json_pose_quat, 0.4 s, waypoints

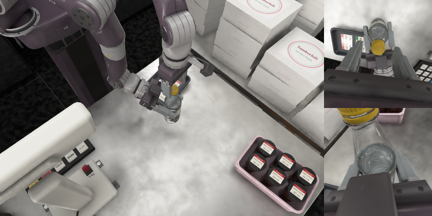R 535 6 116, 86 35 -38, 38 -92 0, 63. L 525 2 241, 0 0 -100, 5 -100 0, 60. Camera 759 -304 811, -33 35 -88, 74 67 -1
{"right": {"position": [0.535, 0.006, 0.116], "rotation": [0.106, -0.815, -0.162, -0.547], "gripper": 0.063}, "left": {"position": [0.525, 0.002, 0.241], "rotation": [0.000, -1.000, -0.026, 0.002], "gripper": 0.060}}

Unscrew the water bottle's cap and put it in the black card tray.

{"right": {"position": [0.535, 0.006, 0.117], "rotation": [0.106, -0.814, -0.162, -0.547], "gripper": 0.054}, "left": {"position": [0.524, 0.002, 0.233], "rotation": [0.000, -1.000, -0.026, 0.001]}}
